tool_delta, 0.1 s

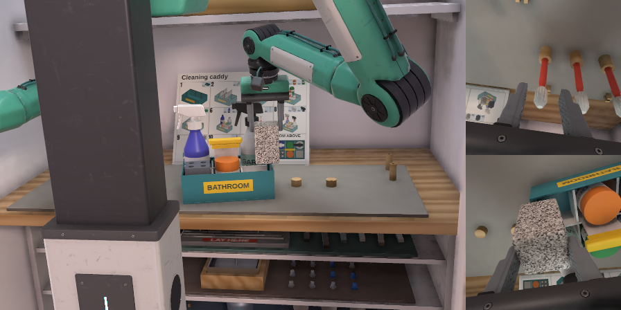R 66 298 1283, 1 98 21, -100 0 4, 57. L -330 343 1431, 9 90 42, -98 0 21, 40. Base. Camera 1287, -1 28 96, 100 5 0

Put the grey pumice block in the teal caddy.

R495515504497500491490 L500500500 B500500500
